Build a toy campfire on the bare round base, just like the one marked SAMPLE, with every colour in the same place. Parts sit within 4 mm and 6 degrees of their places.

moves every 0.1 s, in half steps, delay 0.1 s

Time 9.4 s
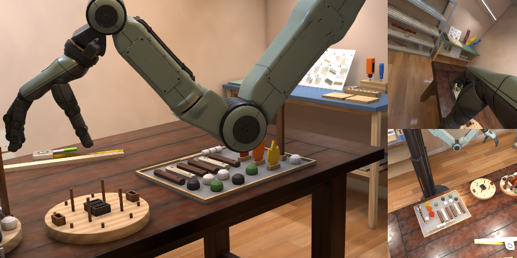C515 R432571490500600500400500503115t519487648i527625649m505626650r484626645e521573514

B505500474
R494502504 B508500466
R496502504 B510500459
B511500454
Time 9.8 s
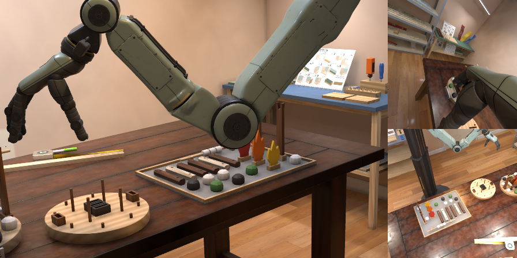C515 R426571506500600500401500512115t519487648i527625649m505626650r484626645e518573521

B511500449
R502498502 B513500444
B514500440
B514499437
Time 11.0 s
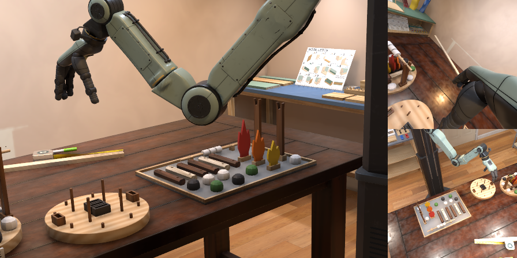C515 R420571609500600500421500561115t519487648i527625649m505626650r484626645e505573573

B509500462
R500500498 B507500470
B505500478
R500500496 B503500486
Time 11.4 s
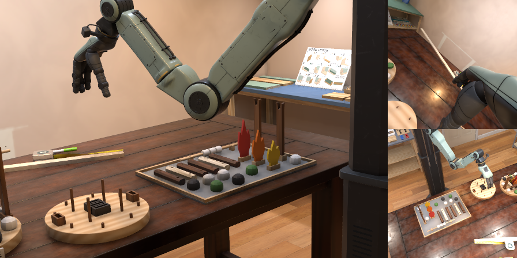C515 R425571629500600500428500569115t519487648i527625649m505626650r484626645e507573585

R500498494
hold
hold
hold
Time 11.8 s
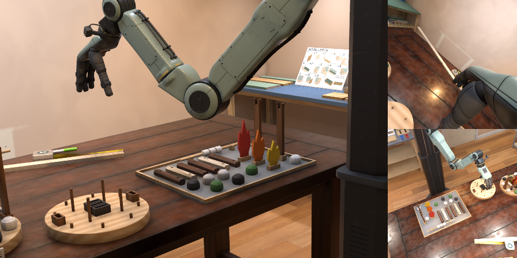C515 R426571631500600500429500571115t519487648i527625649m505626650r484626645e507573588

hold
hold
hold
hold
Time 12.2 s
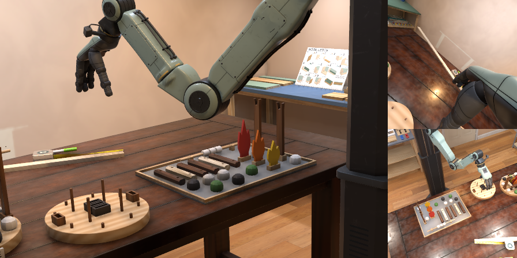C515 R426571631500600500429500571115t519487648i527625649m505626650r484626645e507573587

hold
Ri501500500r500490501
Ri502500500m502500500r500456495
Ri503500500r502427464
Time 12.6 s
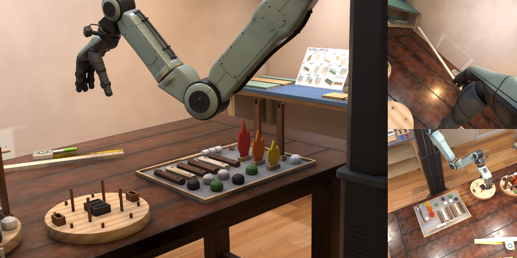C515 R426571631500600500429500571115t519487648i528625649m505626650r484618646e507573587

Rm502500500r503440441
Rr503472448
Rm501500500r501497472
Rr500500490
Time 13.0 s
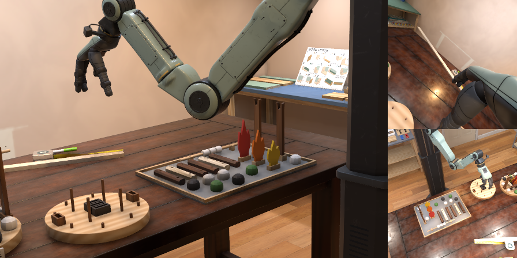C515 R426571631500600500429500571115t519487647i530625649m508626650r487548587e507573587

Rr500500495
R512508503t500503501i500494501m500497500
R537522508t500507501i500491501m500493500
R561536514500498500500t500509501i500489500m500490500
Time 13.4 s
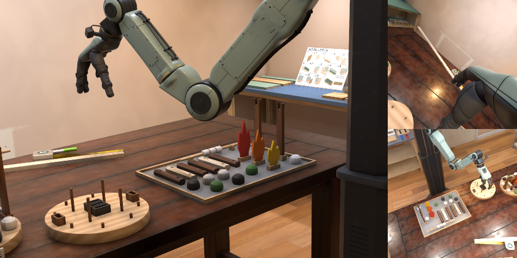C515 R428572631500600500429500571115t520489648i530621650m508624650r487548580e508573587

R581546519t500510500i500490500m500489500
R592552522500498500500t500510500i500490500m500490500
R592554520500496500500t500510500i500490500m500490500
R590556520t500511500i500490500m500490500
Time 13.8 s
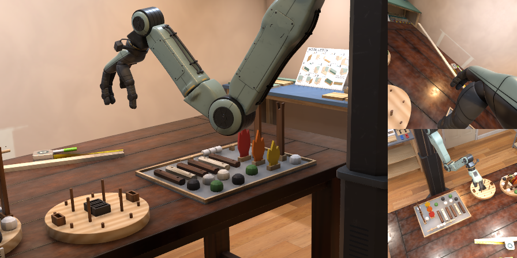C515 R446583635499600500428499569088t520502649i530607650m508610650r487548580e523583586

R590556520500498498500t500511500i500490500m500489500
R592554520t500511500i500489500m500489500
R592554522500498498500t500510500i500489500m500489500
R592556520t500510500i500495500m500489500
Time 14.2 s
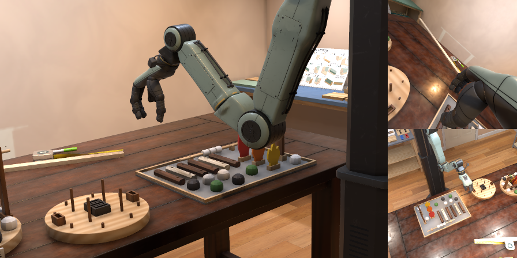C515 R467595639500600500426499568060t520516649i530593650m508596650r487548580e541592581

R590556520500498498500t500509500i500495500m500495500
R588556520500496500500t500502500m500495500
R588560520t500503500
R583566518500498498500t500503499i500498499
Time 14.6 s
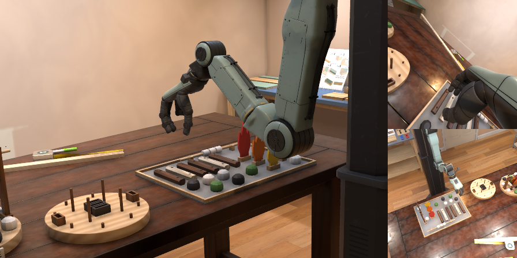C515 R484606643499600500425500566044t520524649i530587650m508588650r487548580e557597573

R575574517500498498500t500501500i501500500
R563584514500498498500t500501500
R549594511502498498500i500501500
R533588508502498500500
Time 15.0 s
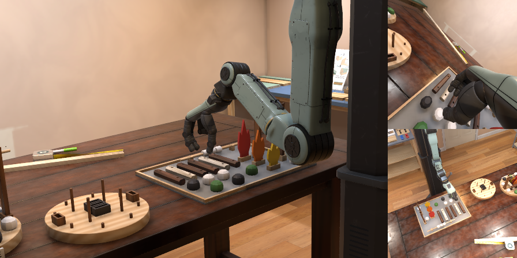C515 R503625647500600500423500564041t520526649i531586650m508586650r487548580e567598562

R516570503
R506546500
R502520500
hold
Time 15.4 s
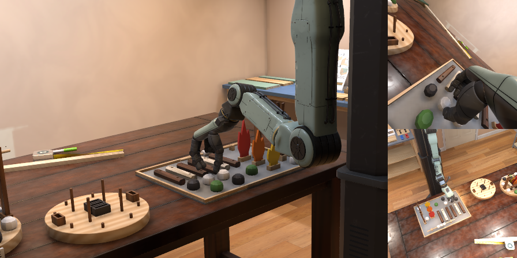C515 R506639648500600500423500564041t520526649i531586650m508586650r487548580e570598557

hold
hold
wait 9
R500520502500502500500
R500538502500506500500
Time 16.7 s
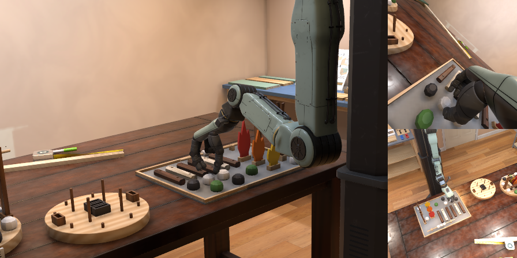C515 R506639648500600500423500564041t520526649i531586650m508586650r487548580e570598556

R500542500
R500534500
R500518500
hold
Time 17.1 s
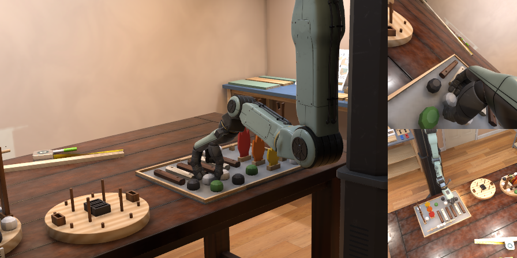C515 R506647648500600500425500566041t520526649i531586650m508586650r487548580e571598555

R500500500
hold
Rt500502500i500499500m500498500
Rt500505500i500496500m500495500
Rm500495500
Rt500501500i500496500m500495500
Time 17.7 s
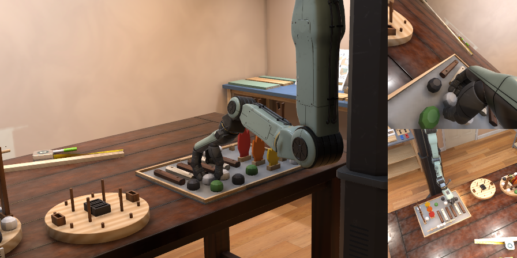C515 R506648648500600500425500566037t520528649i531585650m508584650r487548580e571598555

Rt500504499i500499500m500499499
Rt501511497i499497499m500496498r500500497
Rt501518495i499494498m500494497r500500496
Rt501517496i499492498m500492497
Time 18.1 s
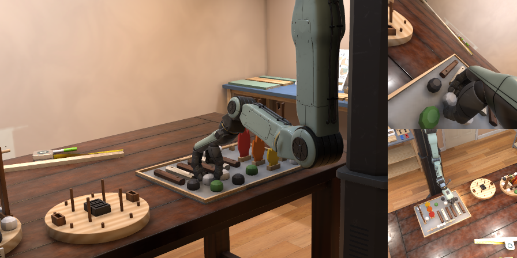C515 R506648648500600500425500566035t520529648i531584650m508582650r487548579e571598555

R500498500i499491498r500500497
R500488500r500500497
R498474498r500500497
R489450489500492500500r500501497
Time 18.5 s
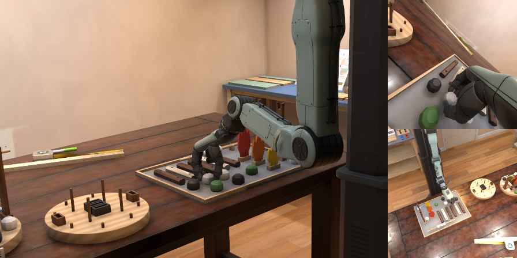C515 R506646648500600500425500566033t520531648i531584650m508582649r487548574e571598555

R480432477500482500500r500501497
R463442458500474498500
R448462441498472498500r500501497
R439480430498472500500
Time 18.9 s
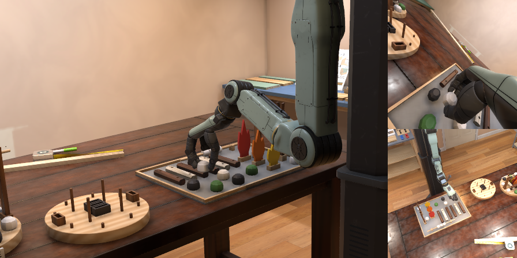C515 R501634643500600501417500556033t520531648i531584649m508582649r487549571e570598557

R433494424498474500500
R432500420498474500500r500502499
R433502422498476502500
R433502422498476502500
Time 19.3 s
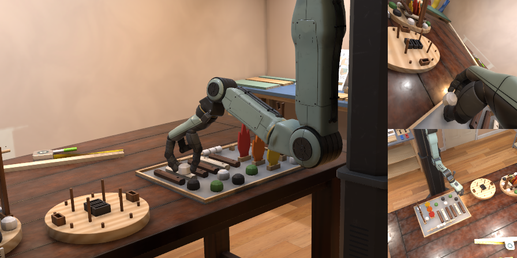C515 R487632627501600501408501539033t520531648i531584649m508582649r487551568e570598557

R431502423498476502500
R431502423498476502500
R433502422498476502500
R435504424498474500500
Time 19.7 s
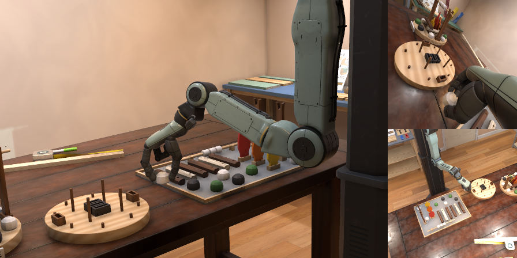C515 R471632610501600501402500521033t520531648i531584649m508582649r487552568e569598559

R439506432498474500500
R454516449498480502500
R470524466498488502500
R487516483
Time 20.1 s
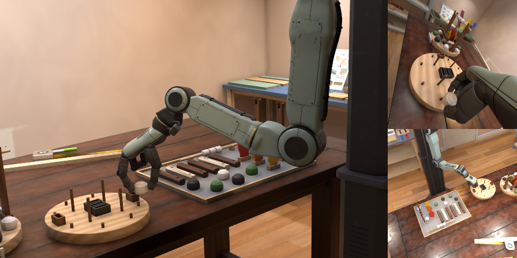C515 R458634596501600501400501504033t520531648i531584649m508582649r487552568e563598562

R498504494
hold
hold
hold
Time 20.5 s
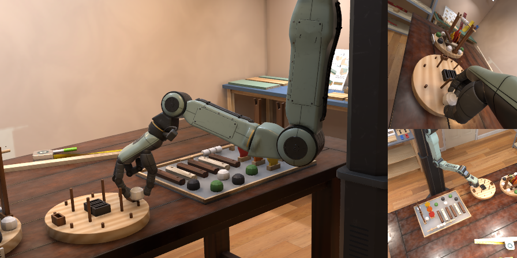C515 R457636593500600500400500502033t520531648i531584649m508582649r487552568e562598562

hold
hold
R502510500500502502500
R504520502500504502500
R504522502
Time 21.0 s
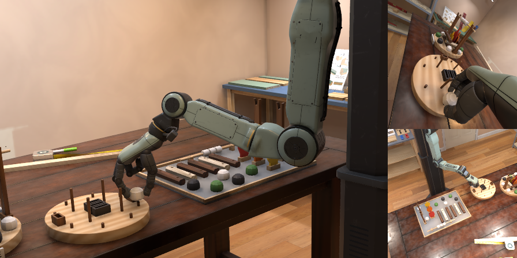C515 R457637593500600500400500502033t520531648i531584649m508582649r487552568e563598562

R500516500
R500508500
R500502500
hold
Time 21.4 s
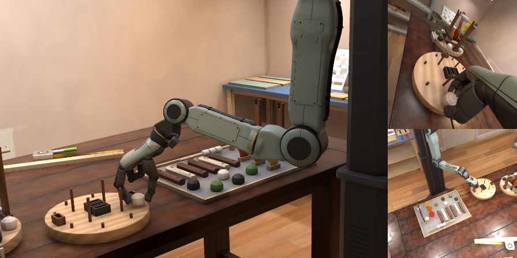C515 R457640594499600500400499503033t520531648i531584649m508582649r487552568e564598561

hold
R500506500
R500510500
R500508500
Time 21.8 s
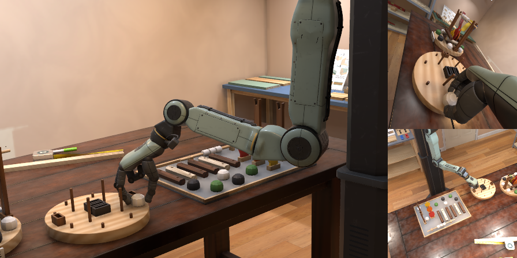C515 R457641594499600500400499503033t520531648i531584649m508582649r487552568e565598561

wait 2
Rt501508498i499496499m500496499
Rt500499500i500499500m500499500
Ri500501500m500501500
hold
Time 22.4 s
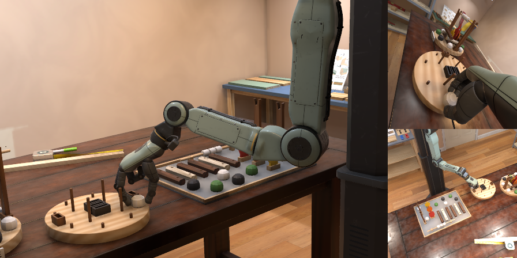C515 R457642594499600500400499503034t520530648i531584649m508582649r487552568e565598561

Rt500500499i500501500m500501500
Rt500499500i500501500m500501500
R500494500i500501500m500501500
R500486500
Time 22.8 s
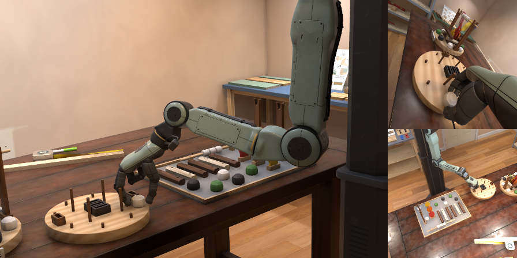C515 R457642594499600500400499503037t519528648i531585650m508583649r487552568e565598561

R500474500m500502500r500499503
R500466500t500499500r500497507
R511462513500502500500r500497508
R531464536r500498507
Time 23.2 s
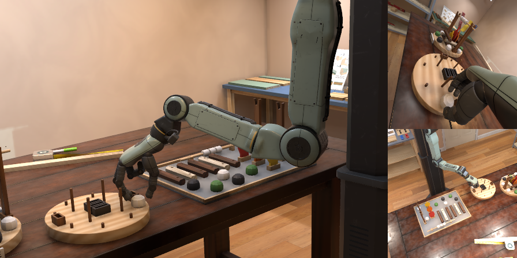C515 R457637594499600500400499503039t519527648i531586650m508585650r487550571e564598562

R550474555500504498500r500499505
R563488568500506498500r500500503
R569498573
R569502573500504498500r500500501
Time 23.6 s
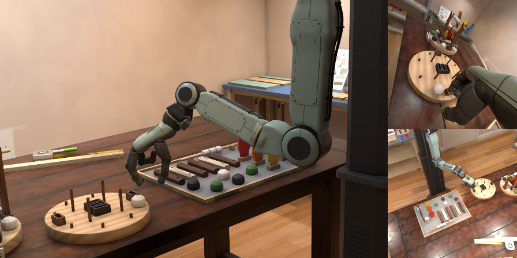C515 R467631604499600500400499506040t519527648i531586650m508586650r487548579e566598561

R567500574500506498500
R567500574
R569500575502504498500
R569502575502506498500
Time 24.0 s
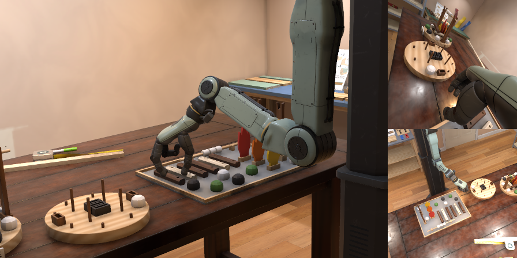C515 R483631620499600500400499509040t519527648i531586650m508586650r487548580e568598560

R569502575500506498500
R567500576500504498500
R567500574500504498500
R567502576502504498500
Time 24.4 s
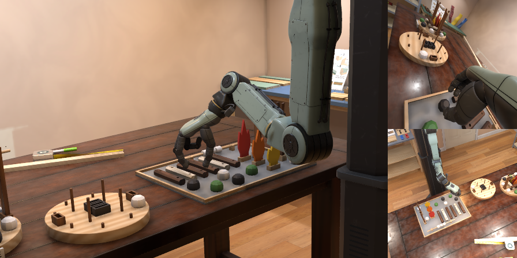C515 R498631637499600500401499513040t519527648i531586650m508586650r487548580e566598564

R567508574502506498500
R565518572500506498500
R554530558500504496500
R533536536502504498500
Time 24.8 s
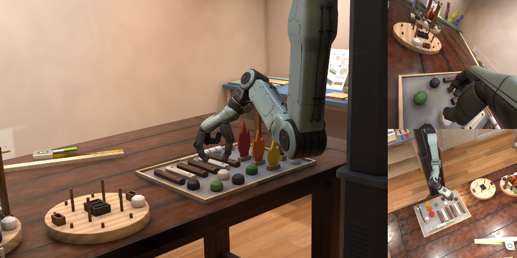C515 R514633653499600500401499517040t519527648i531586650m508586650r487548580e565597572

R513530515
R504516504
hold
hold
